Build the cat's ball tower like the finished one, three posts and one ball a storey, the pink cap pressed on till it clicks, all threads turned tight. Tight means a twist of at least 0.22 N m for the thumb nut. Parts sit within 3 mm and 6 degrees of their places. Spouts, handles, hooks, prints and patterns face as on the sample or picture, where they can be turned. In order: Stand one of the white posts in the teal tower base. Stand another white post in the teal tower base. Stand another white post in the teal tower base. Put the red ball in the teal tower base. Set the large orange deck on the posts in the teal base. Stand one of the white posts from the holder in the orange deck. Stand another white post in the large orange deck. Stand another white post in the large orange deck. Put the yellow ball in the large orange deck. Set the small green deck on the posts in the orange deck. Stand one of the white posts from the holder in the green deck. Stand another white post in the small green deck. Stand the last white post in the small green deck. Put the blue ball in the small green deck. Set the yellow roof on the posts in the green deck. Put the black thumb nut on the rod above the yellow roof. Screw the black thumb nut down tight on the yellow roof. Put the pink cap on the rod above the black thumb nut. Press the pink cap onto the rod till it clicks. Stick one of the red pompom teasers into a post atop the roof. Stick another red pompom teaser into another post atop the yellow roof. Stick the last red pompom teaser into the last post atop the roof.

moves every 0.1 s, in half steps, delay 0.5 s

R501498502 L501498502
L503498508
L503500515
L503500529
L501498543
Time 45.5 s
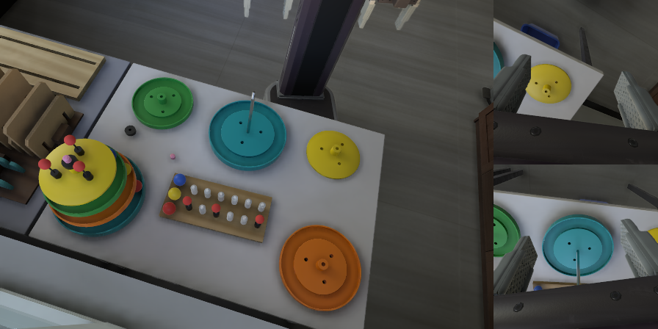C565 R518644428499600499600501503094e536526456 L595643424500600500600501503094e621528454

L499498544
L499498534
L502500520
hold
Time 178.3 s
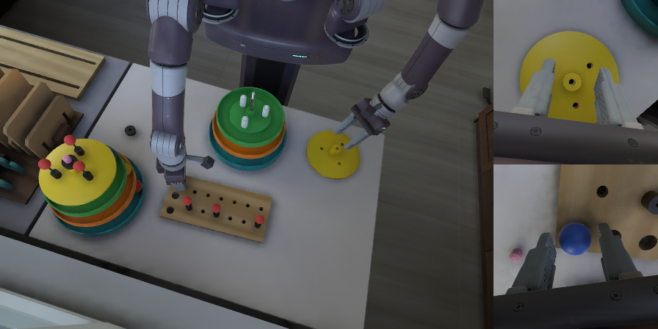C565 R462712333500600500511500401048e471597372 L581694362454586477456500590045e601577389

hold
R498498501499500498493
R498496501
R500486500500500500500
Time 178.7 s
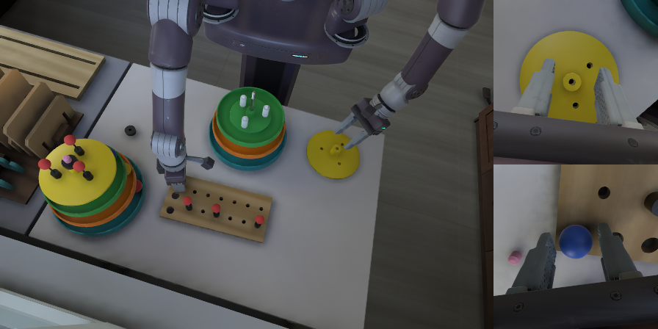C565 R462713333500600500511500401048e470599372 L581694362454586477456500590045e601577389

R501470502
R502448506
R506430513
R521424534
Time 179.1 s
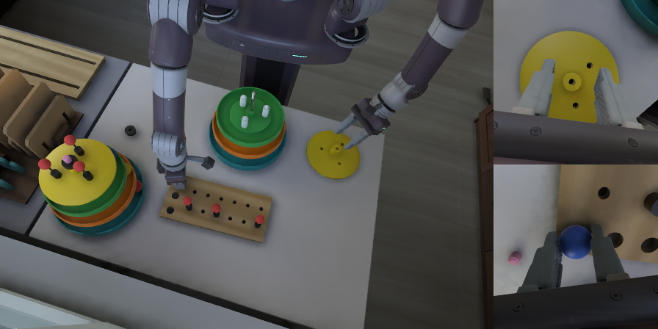C565 R462713333500600499511499401034e471598372 L581694362454586477456500590045e601577389

R536430555
R545436571
R547438579
R549438581
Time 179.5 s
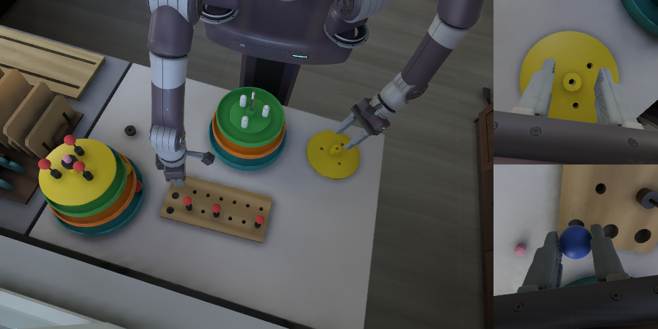C565 R463706334500600499511499401034e471594374 L581694362454586477456500590045e601577389

R549440581
R549440578
R550440580
R551444581
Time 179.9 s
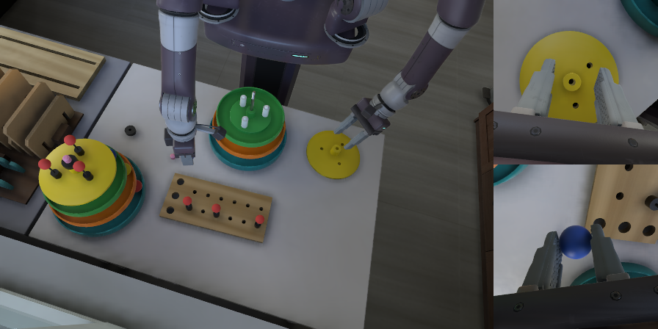C565 R470691345499600499511499401034e476578383 L581694362454586477456500590045e601577388

R554450582
R561460582
R566470581e524470563
R572486579e526480552
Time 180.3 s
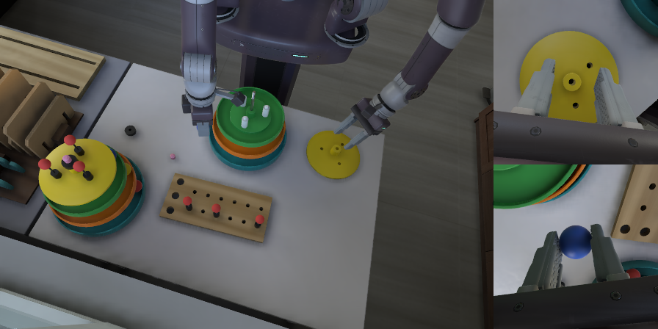C565 R481679361499600499511499401034e482564397 L581694362454586477456500590045e601577388

R577500576e529490538
R575518570e534502520
R570534559 L500498500
R549552539
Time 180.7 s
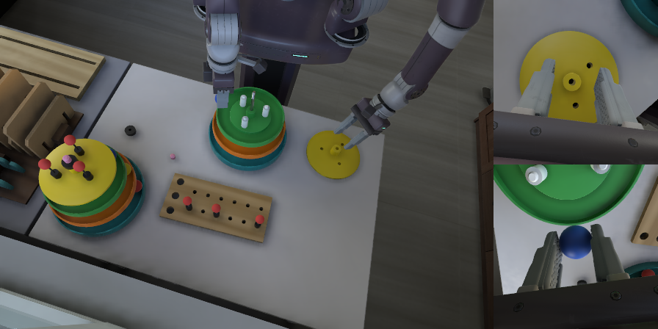C565 R493669377499600499511499401034e488555414 L581694362454586477456500590045e601577388

R528560522502500499500
R510554510
R502538503
R499520503
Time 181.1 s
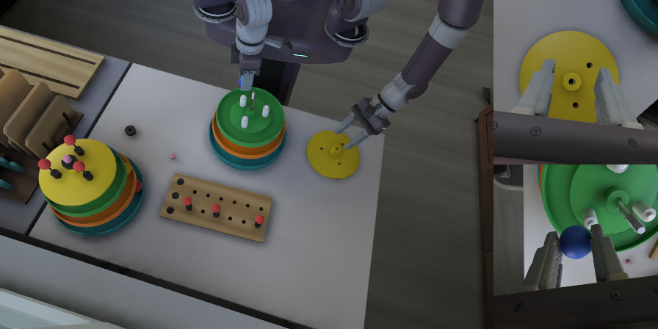C565 R509671391499600499511499401034e494552422 L581694362454586477456500590045e601577388

hold
hold
R498498501
hold
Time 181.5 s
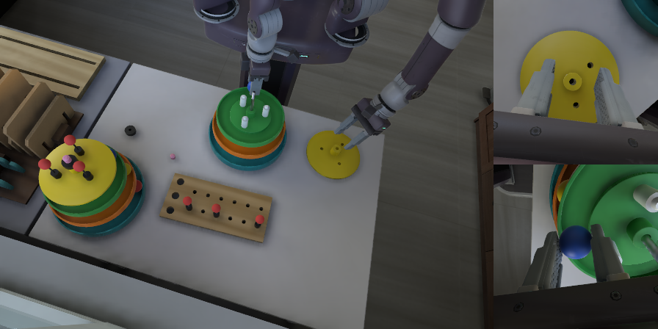C565 R514682395499600500511500401034e503558415 L581694362454586477456500590045e601577388

hold
hold
R496500501
hold
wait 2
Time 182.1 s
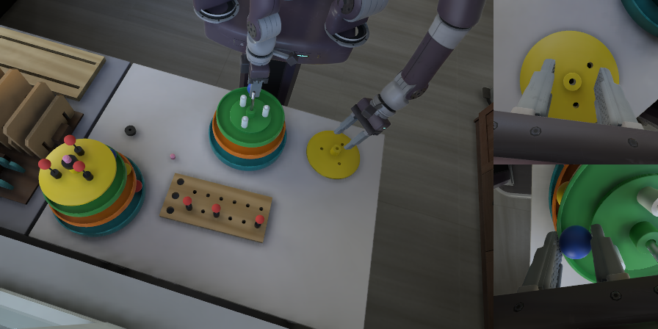C565 R514684395500600500511500401034e504559413 L581694362454586477456500590045e601577388

R502506503
R504514502
R504516502
R501512502
R498506501
hold
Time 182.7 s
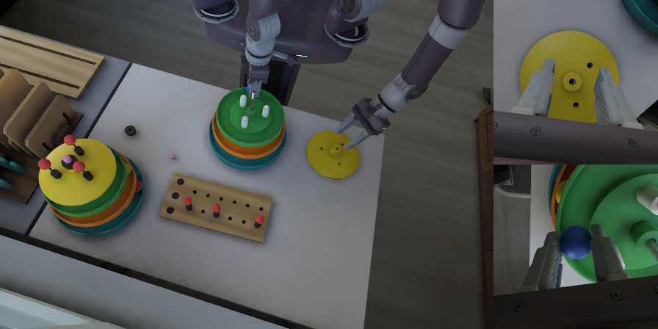C565 R514684395500600500511500401034e504560412 L581694362454586477456500590045e601577388

hold
R498500501500500500510
hold
hold
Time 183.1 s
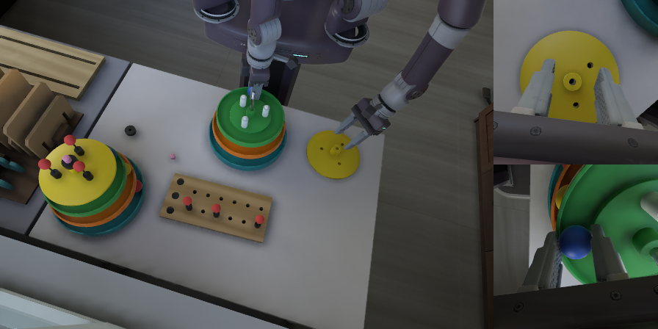C565 R515687395500600500511500401034e506562410 L581694362454586477456500590045e601577388

R499498503
R499496503 L499500503
R498486501 L499508503
R498472501 L502518503
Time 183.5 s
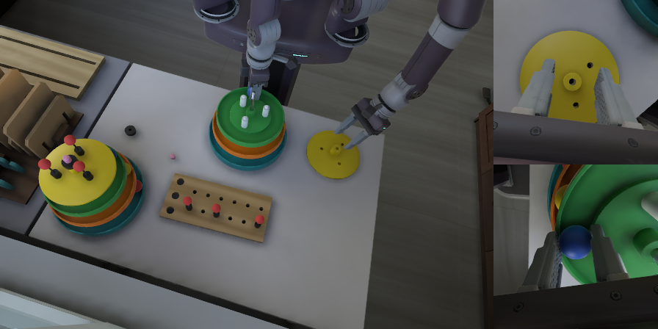C565 R515687395500600500511500401040e506562410 L581694362454586477456500590045e601577388

R497448502 L502534503
R493434505500500500508 L502544506
R481442508501502497500 L502540506500498500500
R464464511501504494500 L501526504
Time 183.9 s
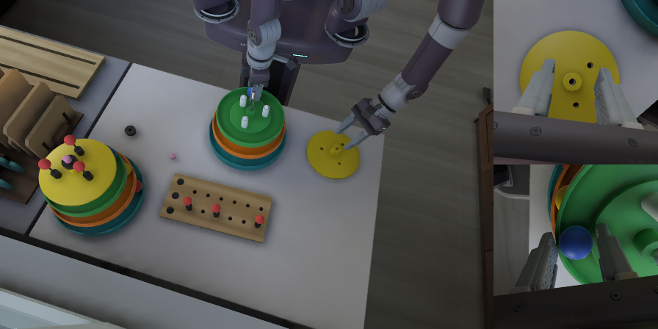C565 R515687395500600500511500401044e506562410 L581694362454586477456500590045e601577388

R441486509500506493500 L499512503
R420502504502508492500
R407516496502510489500
R402524488500510490500
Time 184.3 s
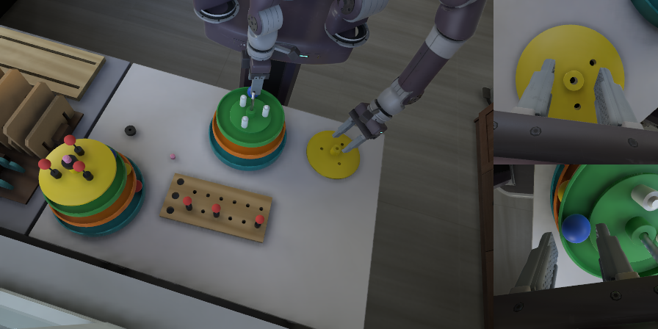C565 R514677396500600500511500401052e501555418 L582701363453586477456500590045e603583386

R400528482500510490500
R402532478500510490500
R402534475499510491500
R403536472499512491500
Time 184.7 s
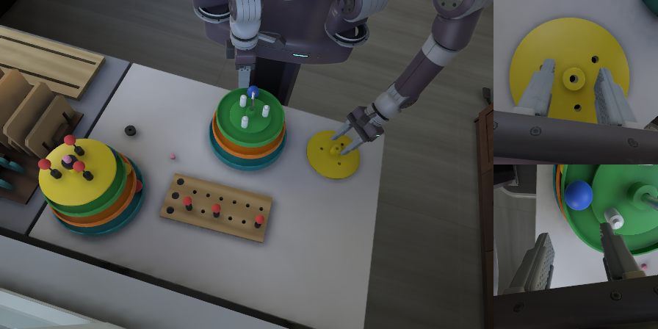C565 R503673397505600500507500400052e491552424 L582705363453585477456500590045e605587385

R403536472499512491500
R403536472499510491500
R403534472499510491500
R403534472499510491500
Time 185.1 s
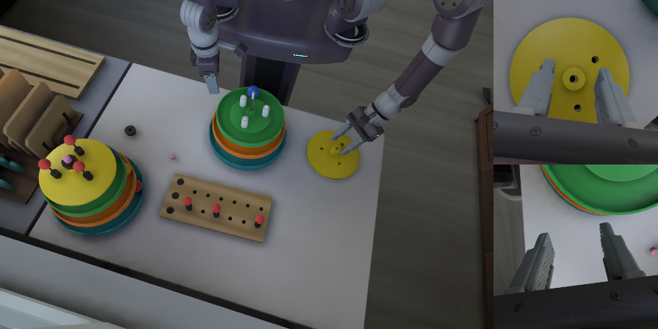C565 R483679393514599500500500400052e479557418 L582705363454586477456500590045e605587385

R403534472499510491500
R402534471498510490500
R403534472498512490500
R403534472497512492500
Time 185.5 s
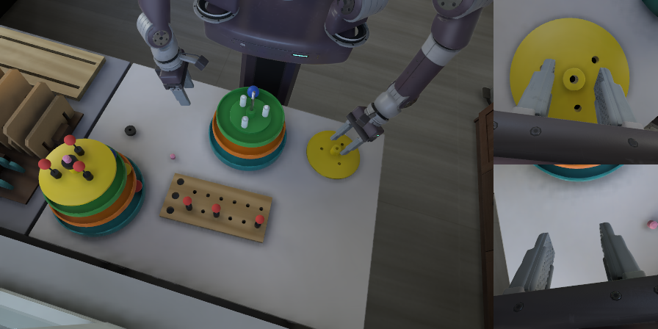C565 R463686388522597498492500400052e464565411 L582705363454586477456500590045e605587385

R409532473497510492500
R418530476497508492500
R440522483498508494500
R462514490
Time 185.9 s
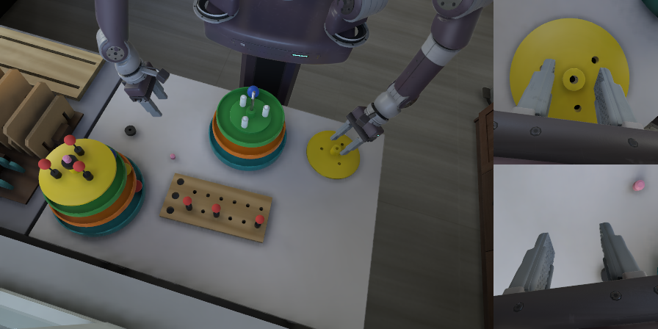C565 R443693382530595496485500401052e447576406 L582705363454586477456500590045e604587385

R482506495
hold
Re503508505
hold
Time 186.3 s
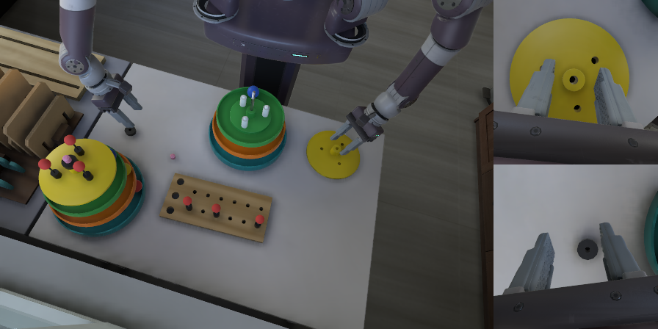C565 R424699376537593492478500402052e433588404 L582705363454586477456500590045e604587385

hold
L501512502
L502526503
L502532503
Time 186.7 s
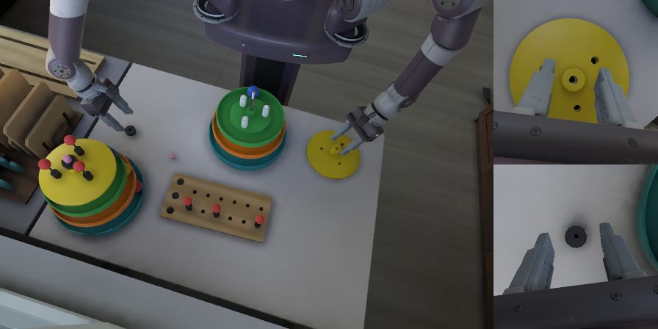C565 R419701375538592491476500403052e430592404 L582705363454586477456500590045e604587385

R501498502499500498500 L502530503
L501520502
L501508502
hold
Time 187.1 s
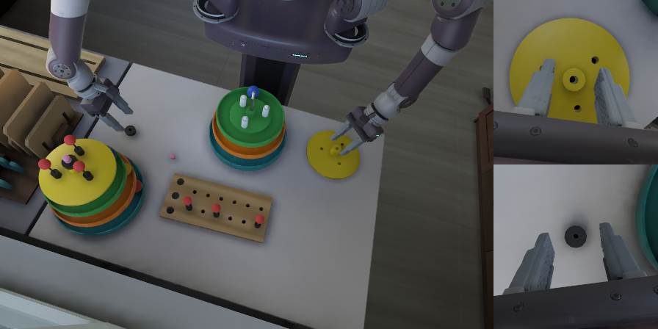C565 R419701375538592491476500403052e431593404 L581706363454586477456500590045e605587384

hold
hold
L501500502500500500460
L501500502500500500460
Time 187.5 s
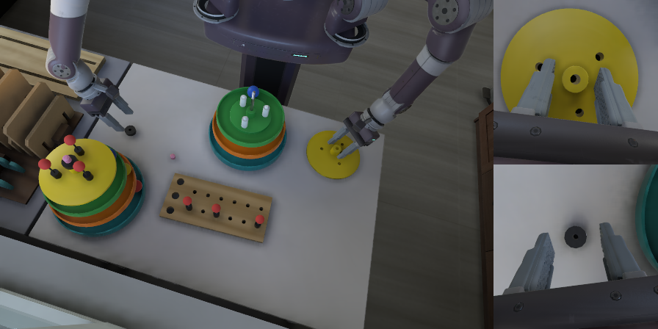C565 R419701375538592490476500403052e430593404 L582712364454586477456500590045e606593383

L501498502500500500466
hold
L501490502
L501478502
L497454502500502500500
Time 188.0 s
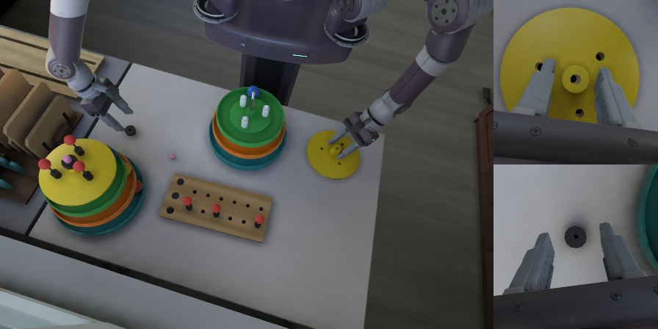C565 R419701375538592491476500403052e430593404 L582712364454586477456500590034e606594383

L488428504500504500500
L471410508500508500500
L452404511501514502500
L440402512501518502500
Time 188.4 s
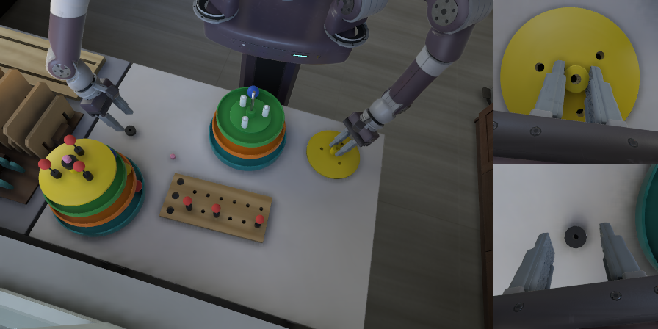C565 R419701375538592491476500403052e430593404 L582712364454586477456500590025e606593383

L436402513499520503500
L437404514499518503500
L437404514499518503500
L437404514502520503500
